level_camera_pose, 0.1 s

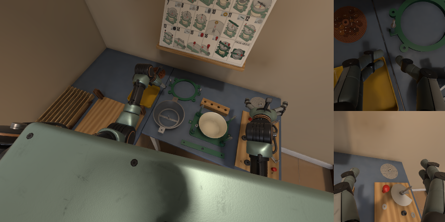R 455 509 301, 59 36 73, 80 -38 -46, 122, tips 0 -70 146, 12 69 147, -12 69 147. L -39 656 528, 29 88 37, 75 3 -66, 23, tips 0 21 145, 12 -19 147, -12 -19 147. Base. Head 13 63. Camera 746, 0 89 45, 100 0 0
R614627325559536573580462454122t500500500i500500500m500500500 L490664382529588537575503434023t500500500i500500500m500500500 B500500500 E500500

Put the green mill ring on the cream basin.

R607633331548544576587465465105t500509499i500490499m500490499 L497665389536581546577502436034t500506500i500494500m500494500
